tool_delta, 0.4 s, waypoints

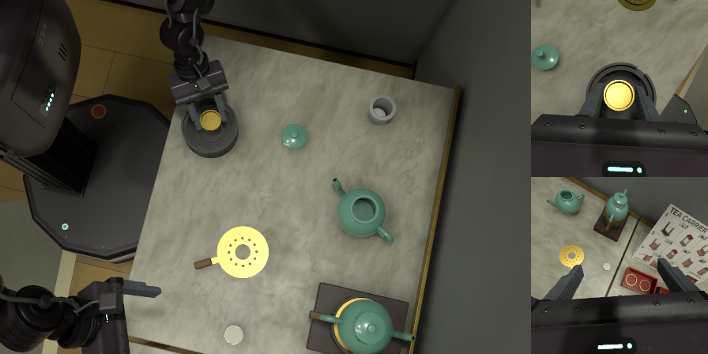R -158 989 -36, 67 73 -9, 23 -32 -92, 110. L -110 1301 386, 20 81 -55, -94 0 -34, 45. Base. Camera 1393, 0 98 20, 100 -1 0

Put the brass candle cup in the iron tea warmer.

R500500500500500500500 L496505506499500500493 B500500500
